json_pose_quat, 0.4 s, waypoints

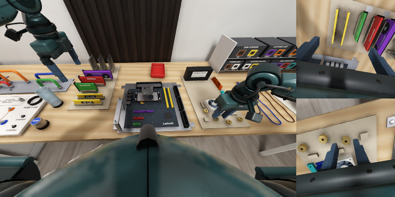R 327 -315 46, 0 0 -100, -3 100 0, 34. L 460 317 191, 0 0 -100, 100 3 0, 110. Base. Head 0 50. Camera 106 0 426, 64 0 -77, 0 -100 0
{"right": {"position": [0.327, -0.315, 0.046], "rotation": [0.002, -0.017, 1.000, 0.001], "gripper": 0.034}, "left": {"position": [0.460, 0.317, 0.191], "rotation": [0.000, 0.698, 0.716, -0.001], "gripper": 0.110}, "base": [0.000, 0.000, 0.000], "head": [-0.002, 0.872]}

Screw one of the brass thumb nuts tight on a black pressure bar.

{"right": {"position": [0.327, -0.314, 0.020], "rotation": [0.001, -0.017, 1.000, 0.001]}}
